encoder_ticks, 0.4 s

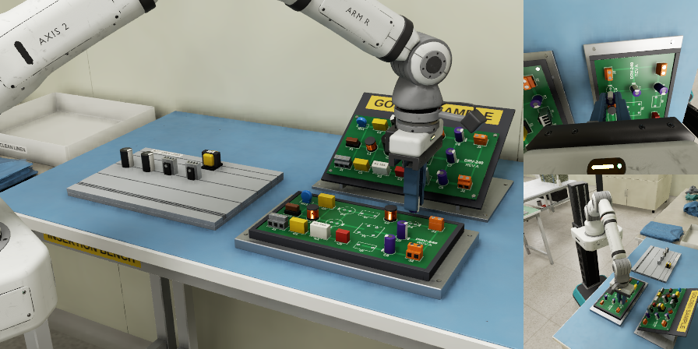R joints 18 56 69 0 55 48, 703 -214 74, -1 0 -100, -91 -41 1, 15. Torso joints 569. Base. Camera -53 -915 553, 51 76 -39, 82 -57 -5
2257,2691,2828,2047,2679,2591,15,569,0,0,2048

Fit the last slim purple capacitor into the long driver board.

2256,2697,2827,2047,2674,2592,0,569,0,0,2048
